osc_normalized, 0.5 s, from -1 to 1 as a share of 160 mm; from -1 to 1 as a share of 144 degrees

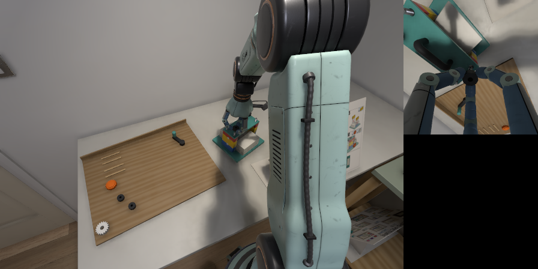R 371 -285 159, 0 0 -100, -28 96 0, 20, tips 0 -18 146, 16 8 146, -16 9 146. Base. Head -39 48. Camera 34 161 721, 52 -42 -74, -63 -78 0

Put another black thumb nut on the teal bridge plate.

[-0.001, 0.008, -0.038, -0.009, -0.001, 0.000, 0.93, 0.000, 0.000, 0.000, 0.000, 0.000, 0.000, 0.000, 0.000, 0.000, 0.000, 0.000, 0.000, 0.000, 0.000]
